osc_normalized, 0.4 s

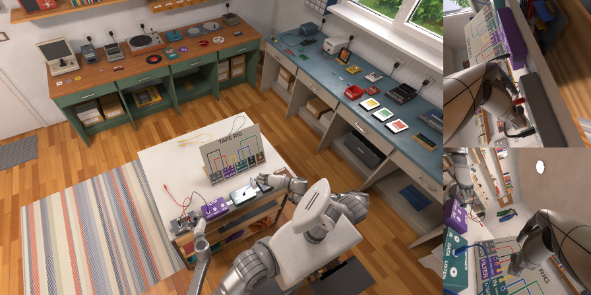R 483 -82 183, 73 33 -60, 18 76 63, 15, tips 16 29 123, 18 72 123, 7 47 80, -11 44 71. L 494 353 51, 78 45 -44, -51 86 0, 15, tips 16 -29 123, 17 -73 124, 7 -47 79, -11 -43 70. Base. Camera -57 403 1408, 55 -26 -79, -45 -89 -2

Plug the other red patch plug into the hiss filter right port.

[-0.002, 0.000, 0.001, 0.000, 0.000, 0.000, 0.72, 0.000, 0.000, 0.000, 0.000, 0.000, 0.000, 0.000, 0.000, 0.000, 0.000, 0.000, 0.000, -0.073, -0.102, 0.404, -0.159, 0.047, 0.168, 0.71, 0.000, 0.000, 0.000, 0.000, 0.000, 0.000, 0.000, 0.000, 0.000, 0.000, 0.000, 0.000, 0.000, 0.000, 0.000]
